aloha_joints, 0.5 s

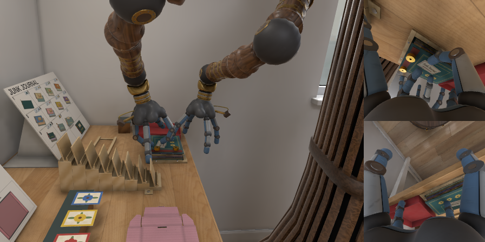R joints -76 62 135 125 148 77 79, 415 -208 34, 12 7 -99, 84 53 14, 195, tips 0 -110 179, 110 0 179, 0 110 179, -110 0 179. L joints 12 70 -115 79 -85 63 70, 544 -76 48, -30 -11 -95, 95 6 -31, 27, tips 0 25 165, 146 0 157, 0 -22 163, -143 0 160. Torso joints 505. Base. Camera 318 795 434, 15 -94 -30, -98 -18 6
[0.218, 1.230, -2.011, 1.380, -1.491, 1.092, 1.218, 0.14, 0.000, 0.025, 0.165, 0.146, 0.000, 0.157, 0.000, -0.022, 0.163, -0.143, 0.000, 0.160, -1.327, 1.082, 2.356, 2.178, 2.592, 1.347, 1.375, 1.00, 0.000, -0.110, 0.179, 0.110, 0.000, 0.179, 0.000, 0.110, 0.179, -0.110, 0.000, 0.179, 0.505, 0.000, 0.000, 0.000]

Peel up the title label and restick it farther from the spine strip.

[0.229, 1.250, -2.040, 1.438, -1.558, 1.051, 1.288, 0.13, 0.000, 0.023, 0.165, 0.146, 0.000, 0.157, 0.000, -0.022, 0.163, -0.147, 0.000, 0.156, -1.324, 1.085, 2.343, 2.158, 2.538, 1.330, 1.402, 0.95, 0.000, -0.110, 0.179, 0.110, 0.000, 0.179, 0.000, 0.102, 0.182, -0.110, 0.000, 0.179, 0.505, 0.000, 0.000, 0.000]
